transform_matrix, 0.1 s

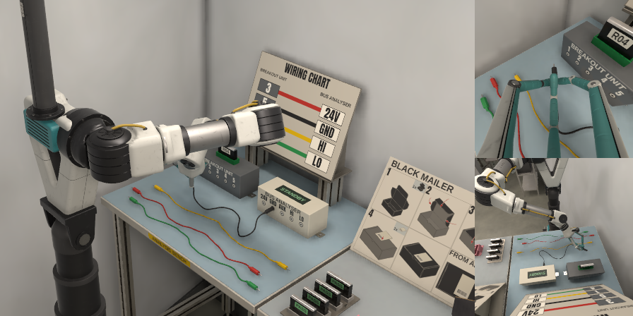R 528 145 919, 42 57 -71, 48 -80 -36, 13, tips 0 -5 197, 8 8 197, 20 -11 176. Camera -711 -1418 2122, 59 64 -49, 74 -67 1
matrix: 0.770 0.476 0.425 0.528 0.185 -0.804 0.566 0.145 0.610 -0.357 -0.707 0.919; gripper: 0.013; thumb: 0.000 -0.005 0.197; index: 0.008 0.008 0.197; middle: 0.020 -0.011 0.176

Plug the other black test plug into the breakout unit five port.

matrix: 0.788 0.221 0.575 0.530 -0.045 -0.910 0.413 0.117 0.614 -0.351 -0.707 0.924; gripper: 0.000; thumb: 0.000 -0.001 0.195; index: 0.004 0.003 0.196; middle: 0.019 -0.011 0.177
